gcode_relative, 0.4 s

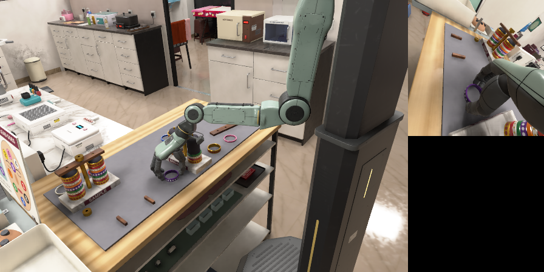R 374 364 28, 0 1 -100, 36 93 0, 54, tips 20 18 149, 27 91 150, 5 91 150, -16 86 146. Base. Camera -454 750 723, 71 -48 -51, -59 -80 -7

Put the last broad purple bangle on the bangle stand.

G91 G1 X0.0 Y0.1 Z18.8 A0.0 B0.0 C1.5 S39.4
M100 (index) 0.0 -1.2 -0.9
M100 (middle) -0.1 -2.3 -0.4
M100 (ring) 0.0 -1.4 0.0
